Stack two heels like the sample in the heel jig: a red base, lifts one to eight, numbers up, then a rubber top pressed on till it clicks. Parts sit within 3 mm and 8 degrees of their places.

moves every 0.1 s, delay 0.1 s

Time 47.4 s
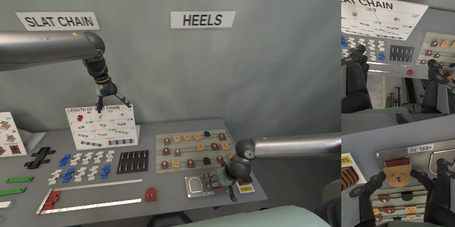C544 R566673294500600504400500497050t500465645i523584643m500533646r477584643e631564285 L426600366500600499599500513126t500576645i523426647m500426647r477426647e406515294

R499515499
R499510499
hold
hold
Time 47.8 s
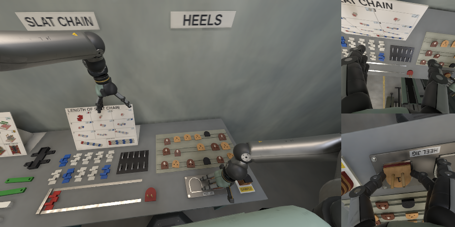C544 R565679294500600504400500497050t500465645i523584643m500533646r477584643e630567286 L426600366500600499599500513126t500576645i523426647m500426647r477426647e406515294

R500499499
hold
Rt500513498i500499500m500480496r500499500
Rt500504499m500493499
Rt500499500i500501500m500501500r500501500
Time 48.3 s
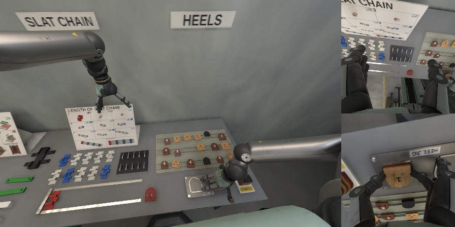C544 R566679294500600504400500497051t500465645i523584643m500533646r477584643e630568286 L426600366500600499599500513126t500576645i523426647m500426647r477426647e406515294

Ri500501500r500501500
Rt500499500
Rt500499500m500500499
Rt500497500m500502500
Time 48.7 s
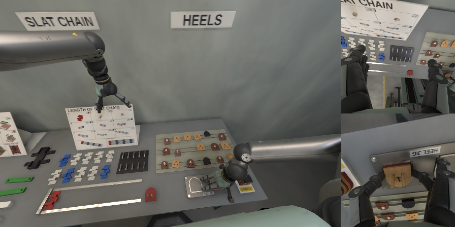C544 R566679294500600504400500497055t500463645i523584643m500535646r477584643e630568286 L426600366500600499599500513126t500576645i523426647m500426647r477426647e406515294

Rt500494500i500506496m500506500r500506496
Ri500509494r500509494
Rt500497500i500510493m500504500r500510493
Ri500511492m500501500r500511492
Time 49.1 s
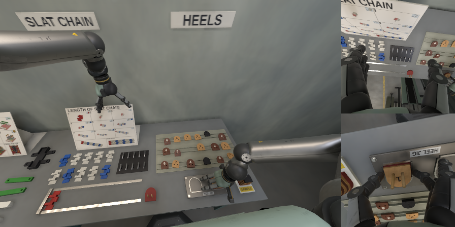C544 R566679294500600504400500497063t500459645i523588640m500540646r477588640e630568286 L426600366500600499599500513126t500576645i523426647m500426647r477426647e406515294

R500494504i500511492r500511492
R500490510500498500500i500508493r500508493
R502488518500488499500
R505489525500477499500i500503497r500503497
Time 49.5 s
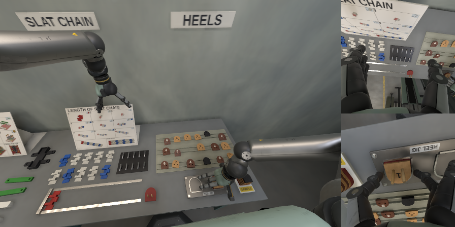C544 R566677296499600504400499496065t500458645i523600631m500541646r477600631e630566286 L426600366500600499599500513126t500576645i523426647m500426647r477426647e406515294

R506491534500472499500e497490507
R509493540500470498500i500504496r500504496e495489511
R509494541500469498500i500504496r500504496e493491512
R508495539500469499500e492494511
